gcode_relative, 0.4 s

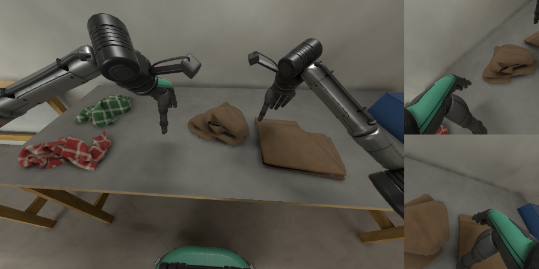R 584 -205 143, -4 13 -99, 84 -53 -10, 96, tips 15 -12 123, 21 106 124, 4 106 125, -13 107 122, -28 104 102. L 475 121 198, 0 0 -100, -100 0 0, 96, tips 15 12 123, 21 -106 124, 4 -106 125, -13 -107 122, -28 -104 102. Base. Head 3 36. Camera 165 5 446, 69 4 -72, 5 -100 -1

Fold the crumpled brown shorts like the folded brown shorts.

T1 G91 G1 X6.2 Y49.0 Z17.5 A-5.4 B-2.1 C1.8 S96.0
